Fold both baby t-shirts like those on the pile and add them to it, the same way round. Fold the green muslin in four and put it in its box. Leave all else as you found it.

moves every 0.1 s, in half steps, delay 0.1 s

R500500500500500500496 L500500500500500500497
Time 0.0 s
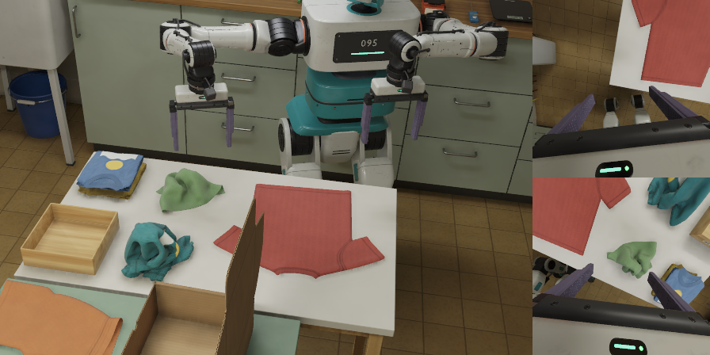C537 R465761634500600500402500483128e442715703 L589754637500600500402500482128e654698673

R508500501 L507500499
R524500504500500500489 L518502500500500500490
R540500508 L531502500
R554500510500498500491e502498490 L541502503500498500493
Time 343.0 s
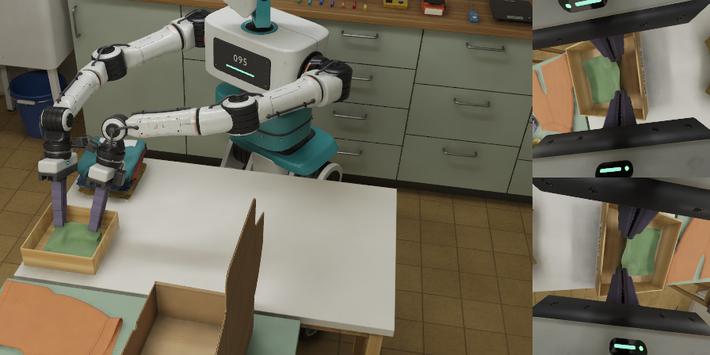C537 R378791586499592461485461409002e398728685 L400791582476591465515539591002e490721609

R500506503504500499500 L499506506507500499500
R499508506510500500500 L501508507509500498500
R502508506512500498500 L500508510510500497500
R501508507510500500500 L501508507512500498500
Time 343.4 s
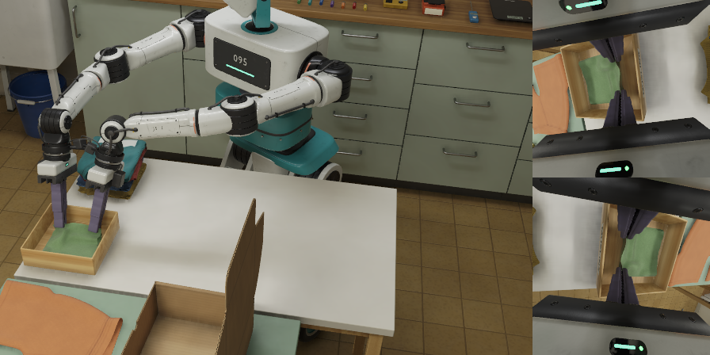C537 R378793587500594466485466407002e400728683 L400793584478593470516534593002e489722610

R499508506507500499500 L499508506510500500500
R501506504507500499500 L500508503507500499500
R501504502
R500502500503500500500 L501502502
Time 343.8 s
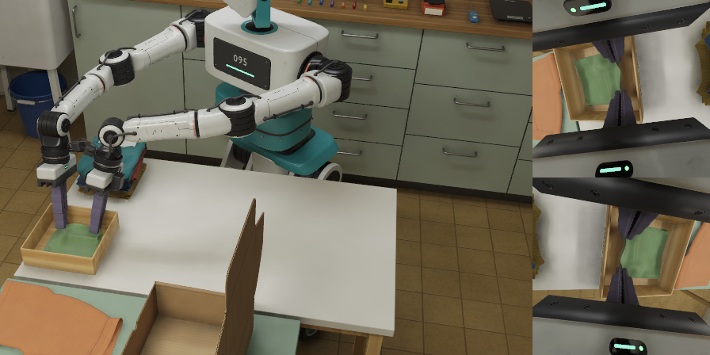C537 R378794588501596471484471405002e404728678 L400794585479595476516528595002e488723611

hold
hold
hold
R500500500500500500504 L500502500502500499510
R499500498500500500507 L500500497502500499507
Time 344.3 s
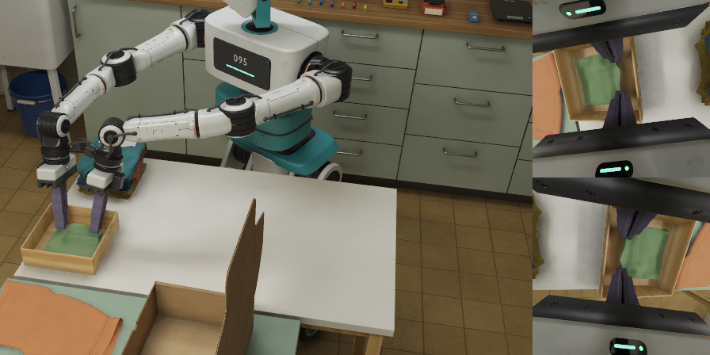C537 R378794588501596472484472405002e406727677 L400794585479595476516528595002e489723611

R497500497 L500500497
R499498496500500500511 L499500496500500500511
L499500496
R499498496500500500503 L499500496501500502507
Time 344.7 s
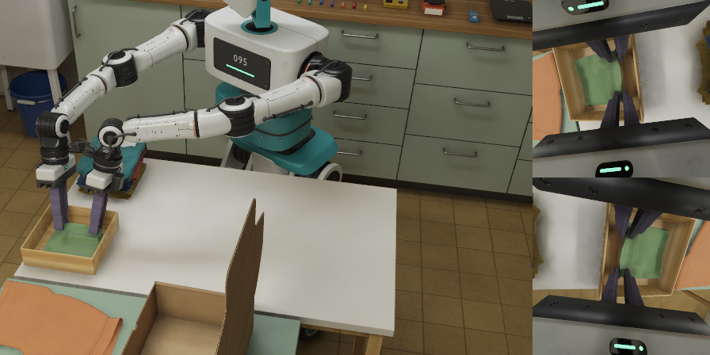C537 R378794588501596472484472405013e407727676 L400794584479595476516527595009e488724612

R499498496 L499500496
L501498494
hold
hold
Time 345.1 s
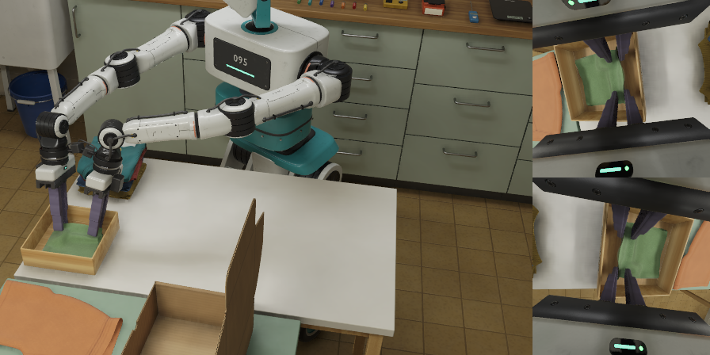C537 R378794587501596472484472405016e409727674 L400794583479595477516527595016e488724612

L500500500
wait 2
R500496500 L500496500
R500492500 L501492502497500500500
R500488500 L500488503
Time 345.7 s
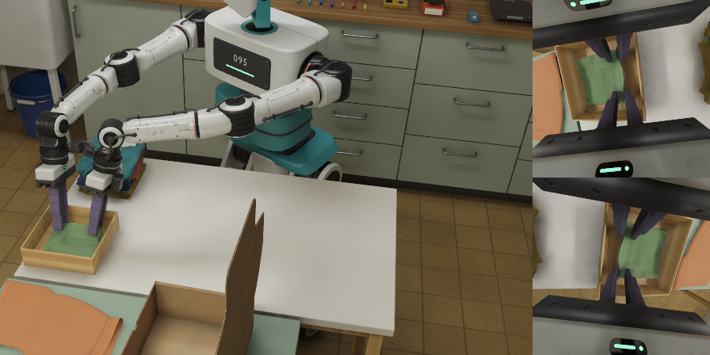C537 R378793587501596472484472405016e408727674 L400793583479595477516527595016e488724612

R500484500497502500500 L498484501496500501500
R502482499496502501500 L500482500496500501500
R500482497496500501500 L500482497496500501500
R499482493494500499500 L499482493493500501500
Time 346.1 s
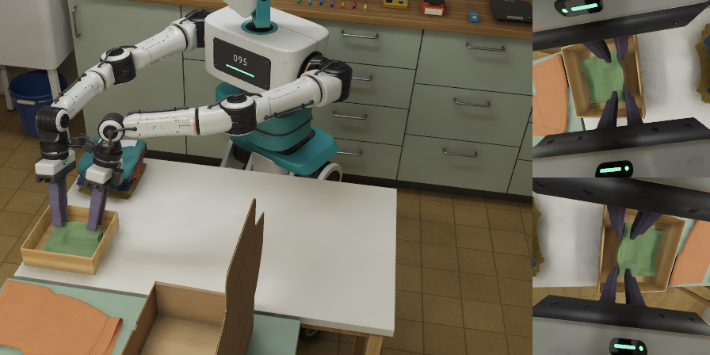C537 R378790587500595470484470406016e406726677 L400790583478594474516530594016e489721611

R498484491493500501500 L498484491493500501500
R498488491 L498488491
R498490494497500500500 L499492493497500500500
hold
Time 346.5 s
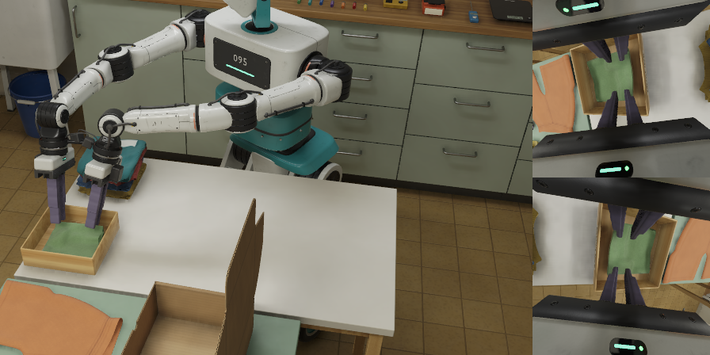C537 R378787585499594466484467407016e404725678 L399787582478593470516534593016e489720610

L500498500
R500500500
hold
R500498500500500500504 L500498500500500500504
R501484502498500501500e489486509 L501484502
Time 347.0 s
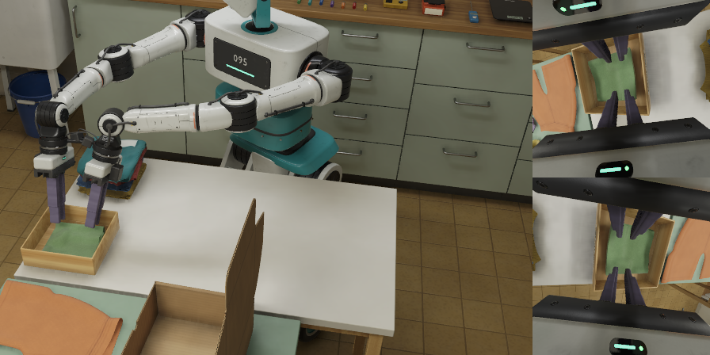C537 R378786585500594466484466407016e404725678 L399786581478592469516535593016e489719610

R502466506498500501510 L502466506498500501510
R502450512496498501500 L506448511497500503500
R504440515496498501511 L511438514496500501511
R507434521497500500500 L518434516500500500500e520454486
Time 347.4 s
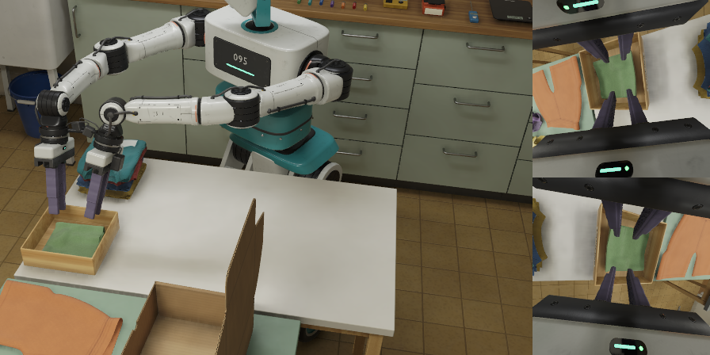C537 R378778586499593464485464408035e400721682 L400778583477592468515536592035e491715609

R510436525500502497512e480464526 L525438521503500500511
R514438533505504496500e485466523 L539442522506498498500
R519440536506504495512e488468523 L549446525507500496512
R523446541506504495500 L560450526509500495500
